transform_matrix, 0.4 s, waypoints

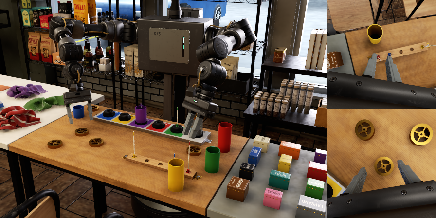R 628 -213 67, 26 28 -92, 72 -70 -1, 75. L 764 313 164, 36 -22 -91, -51 -86 0, 22. Base. Camera 1736 603 669, -86 -34 -38, -37 93 1
right matrix: 0.646 0.718 0.260 0.628 0.661 -0.696 0.279 -0.213 0.381 -0.008 -0.924 0.067; gripper: 0.075
left matrix: 0.785 -0.505 0.359 0.764 -0.457 -0.863 -0.215 0.313 0.419 0.005 -0.908 0.164; gripper: 0.022
base: 0.000 0.000 0.000

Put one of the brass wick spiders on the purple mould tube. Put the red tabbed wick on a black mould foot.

right matrix: 0.658 0.704 0.268 0.629 0.654 -0.710 0.260 -0.214 0.373 0.004 -0.928 0.027
left matrix: 0.787 -0.497 0.366 0.764 -0.450 -0.868 -0.210 0.314 0.422 0.000 -0.907 0.120
